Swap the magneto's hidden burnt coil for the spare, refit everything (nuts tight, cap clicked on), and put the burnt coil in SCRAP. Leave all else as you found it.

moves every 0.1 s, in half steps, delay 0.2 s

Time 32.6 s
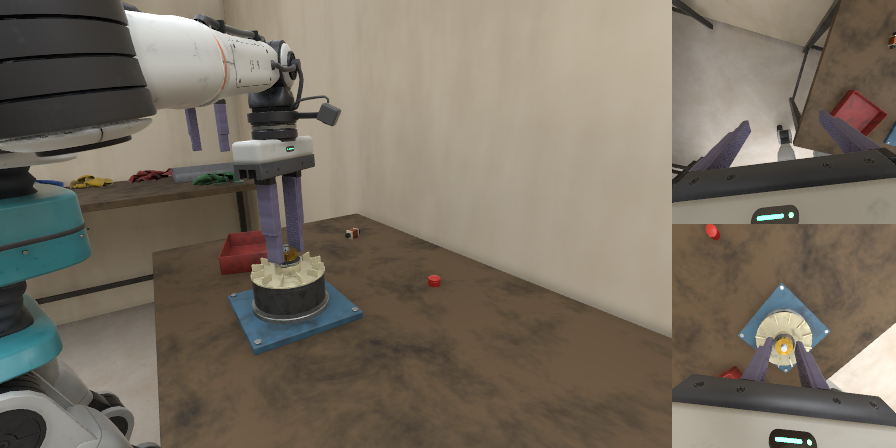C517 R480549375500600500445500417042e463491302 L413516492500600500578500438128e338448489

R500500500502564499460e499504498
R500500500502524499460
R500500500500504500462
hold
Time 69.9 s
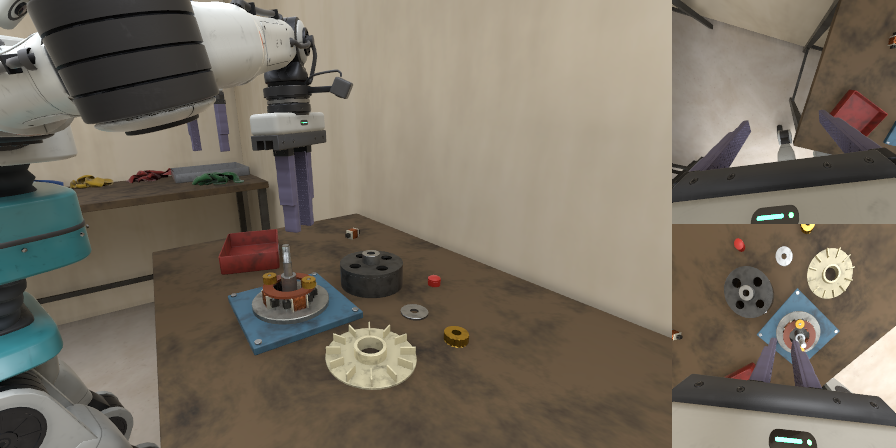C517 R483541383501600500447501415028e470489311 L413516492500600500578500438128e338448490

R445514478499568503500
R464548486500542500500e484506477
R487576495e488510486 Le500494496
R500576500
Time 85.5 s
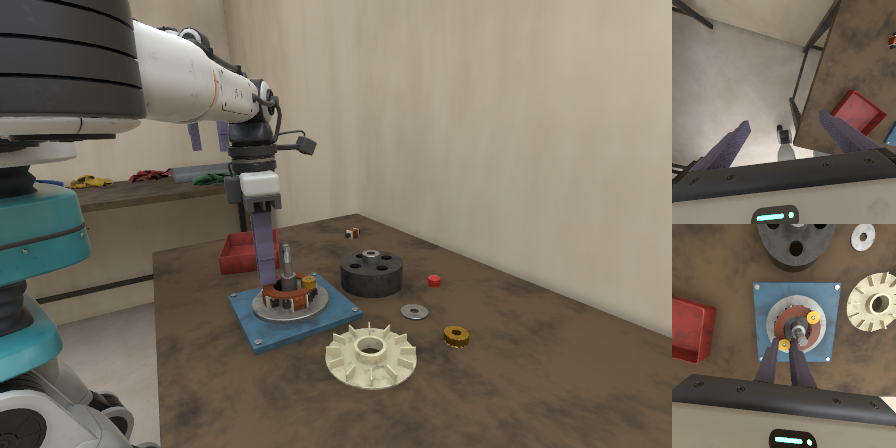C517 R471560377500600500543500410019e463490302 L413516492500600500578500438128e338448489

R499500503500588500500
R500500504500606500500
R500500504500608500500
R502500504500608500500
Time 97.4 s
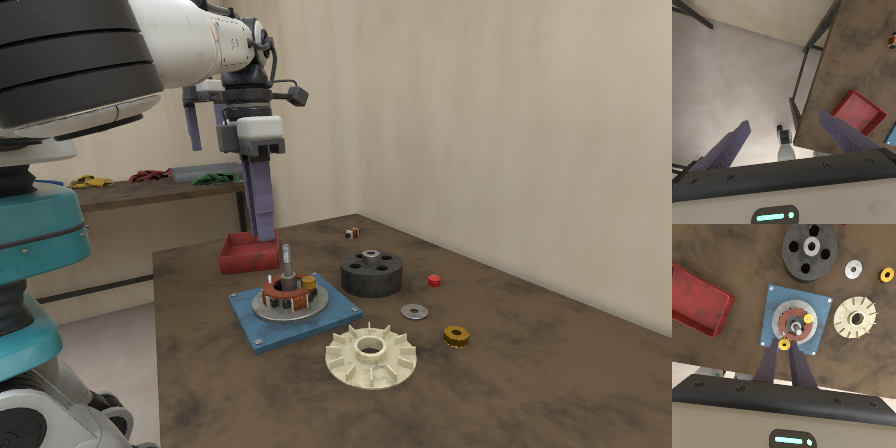C517 R472541377500600500553500415021e464489303 L413516492500600500578500438128e338448489

R585510558500452500500
R589518563499444498500e540494567 Le500500500
R590518565501438497500
R592516564503434496500
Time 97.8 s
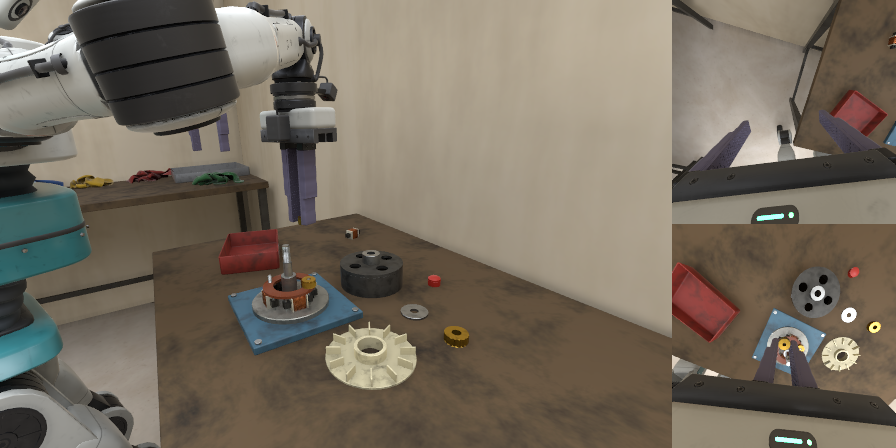C517 R488540389498600500575501434021e473489315 L413516492500600500578500438128e338448489

R592520564501434497500
R592518564501436497500
R589520563501440497500
R586532560503444496500
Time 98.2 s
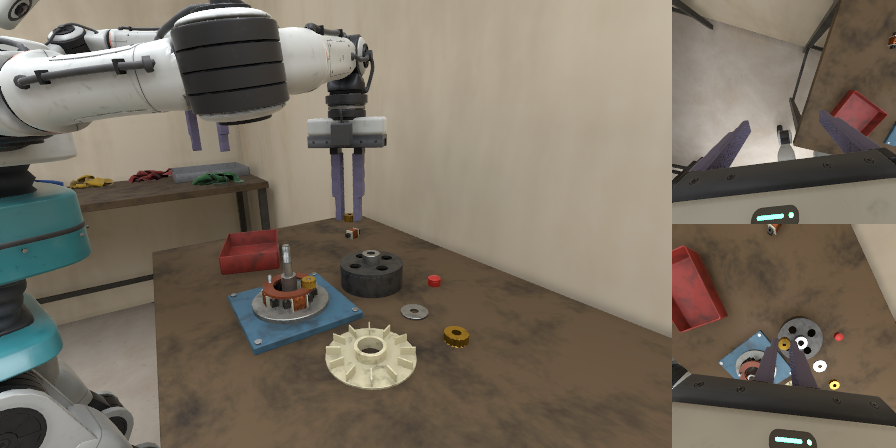C517 R508544403498600499597501478021e480488332 L413516492500600500578500438128e338448489

R578550555503452496500
R560572540500472496500e502518564
R536586523e500524540
R518582509e499526516
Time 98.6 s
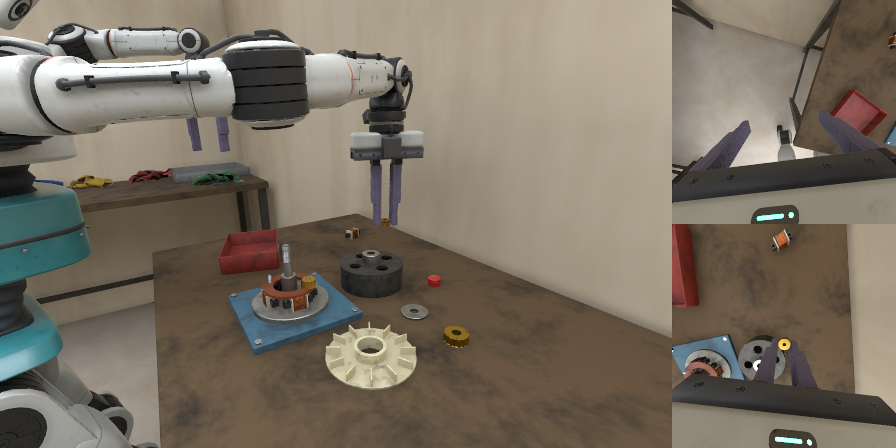C517 R525552415498600500599502515021e483490352 L413516493500600500578500438128e338448489

R507572501
R502552499
R500532500502500499510
R500516500502500499507
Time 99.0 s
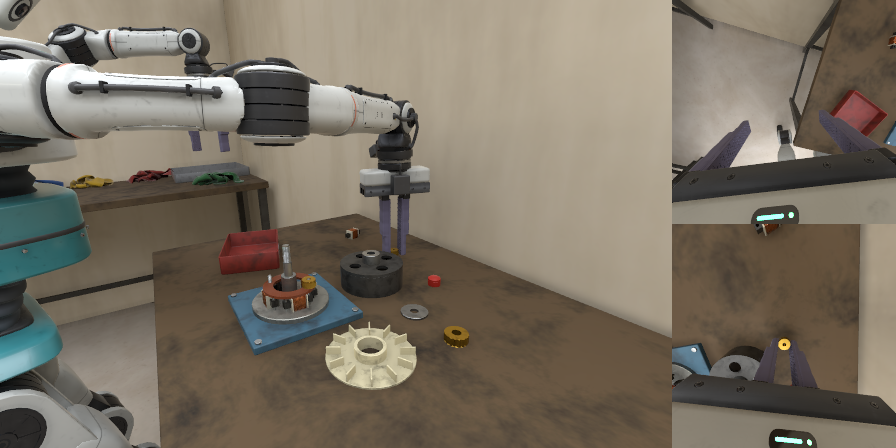C517 R528569417500600499599500517021e483495358 L413516493500600500578500438128e338448489

R500504500500500500500
hold
hold
R500500500
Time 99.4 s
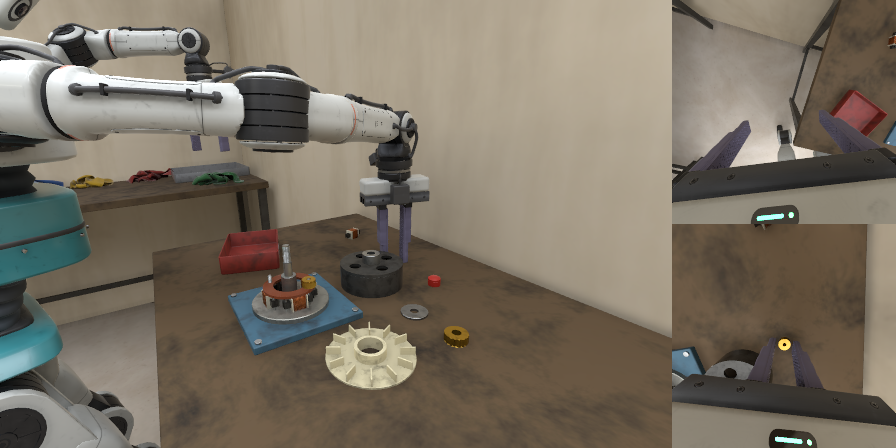C517 R528572417500600500599500517030e483497358 L413516492500600500578500438128e338448489

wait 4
R500476500
R500450500
R499422498
R494406492500504500500
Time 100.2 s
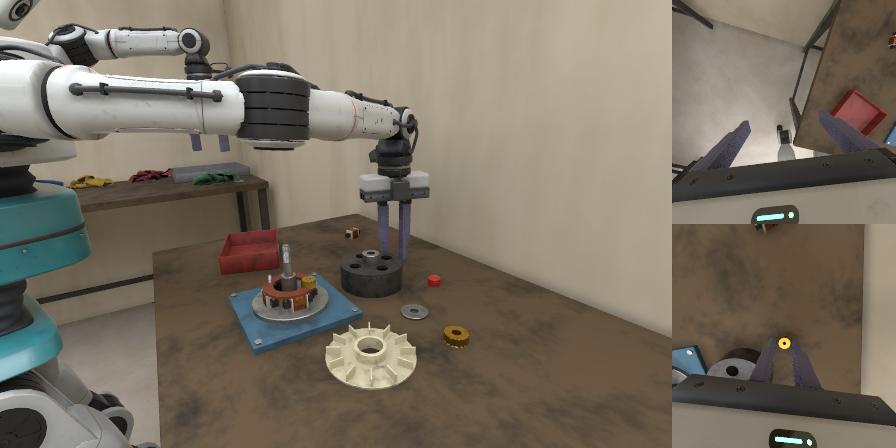C517 R528569417500600500599500517028e483496358 L413516493500600500578500438128e338448489

R482406478500518500500e502462468 Le498500501
R469422464500536500500e500470451
R463448456500560500500e497480444
R462472454499580503500
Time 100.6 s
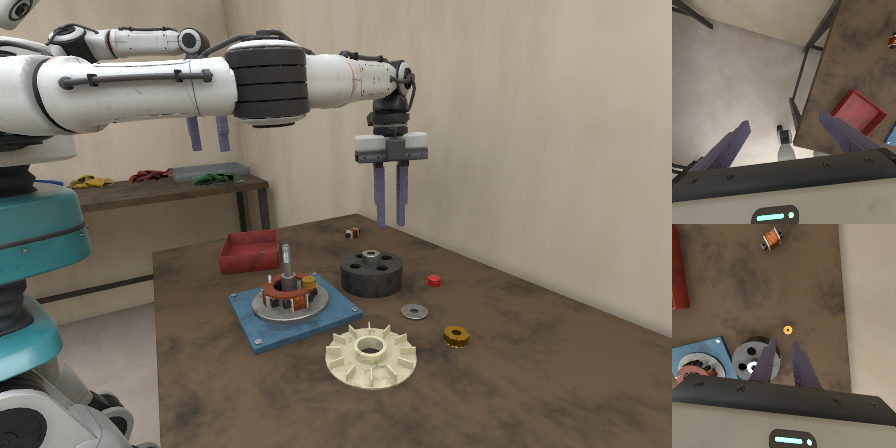C517 R526552415500600500599500511028e483489353 L413516493500600500578500438128e338448489

R460486455499588503500
R461490457501590502500
R463494456501590502500
R464494458499590503500
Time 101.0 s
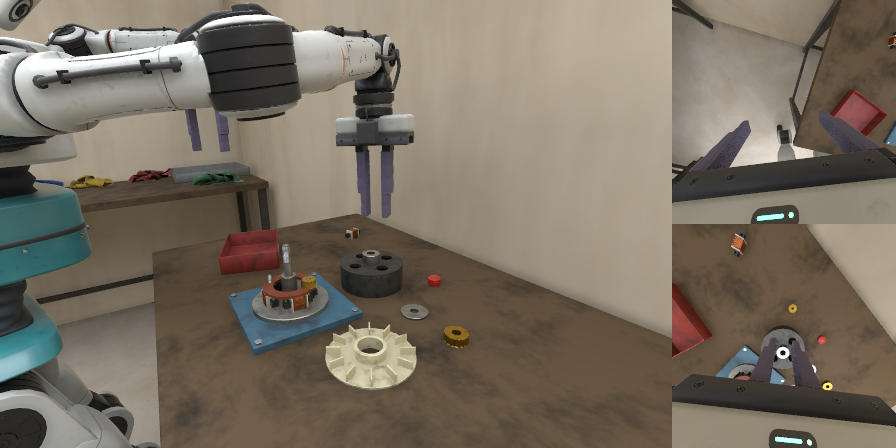C517 R517543404501600500587499450028e482487340 L413516493500600500578500438128e338448489

R465494461499590503500
R465494461501590502500
R464494460501588502500
R464494460499588503500
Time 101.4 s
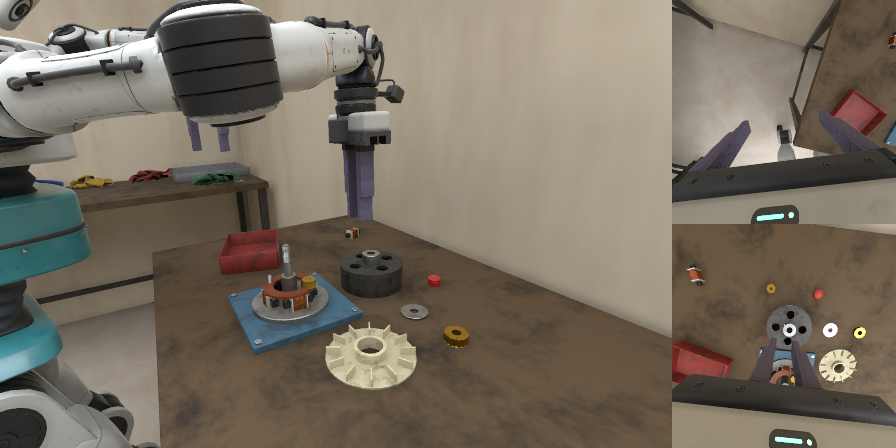C517 R509542395500600500536500407028e479488329 L413516493500600500578500438128e338448489

R464494460498590501500
R464492460500590500500
R462492454501590502500
R458494452501590502500
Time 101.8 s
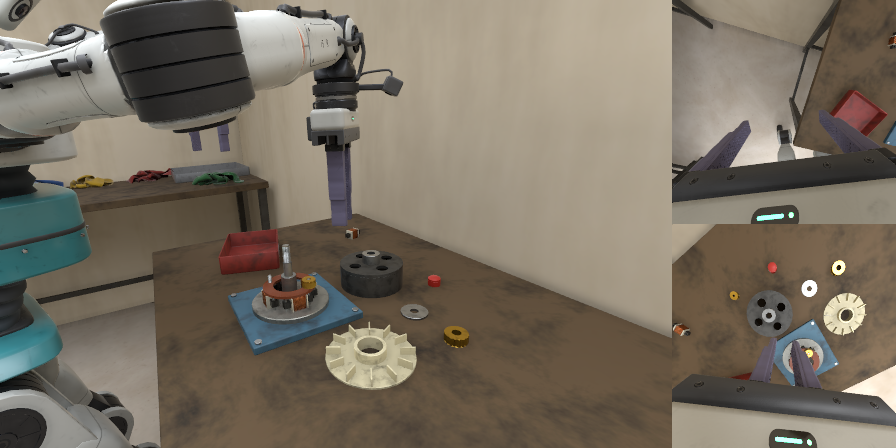C517 R501540386501600500469500405028e475489319 L413516493500600500578500438128e338448489

R454496447499588503500
R453506445499580503500
R468542462500550500500
R486580485500518500500e479508475 Le500498500
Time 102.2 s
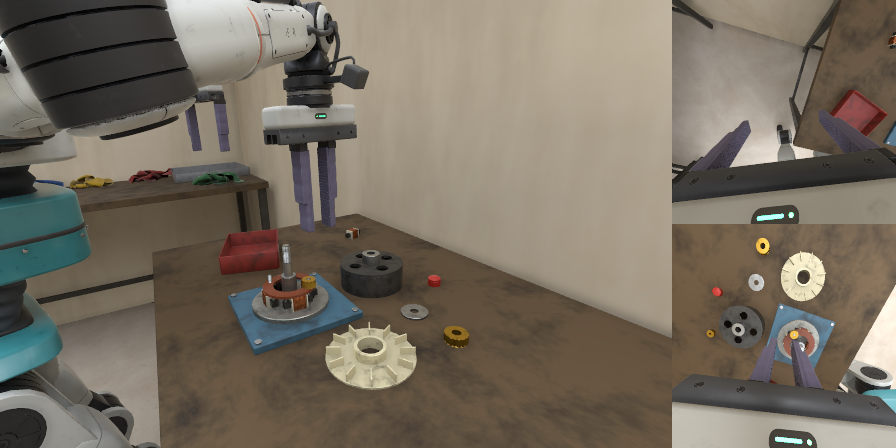C517 R492539375500600500417500444028e468489308 L413516493500600500578500438128e338448489

R496586497
R500570500
R499550498
R500530500500500500472
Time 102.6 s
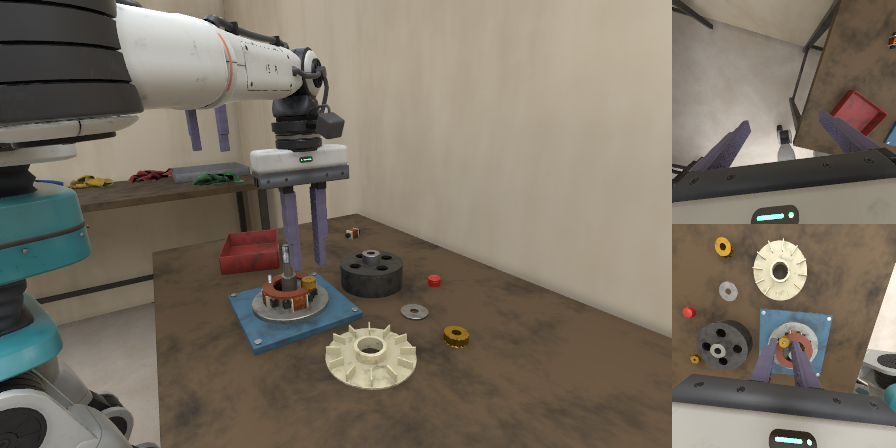C517 R488555372500600500409500457028e462490301 L413516493500600500578500438128e338448489

R500516500
hold
hold
hold
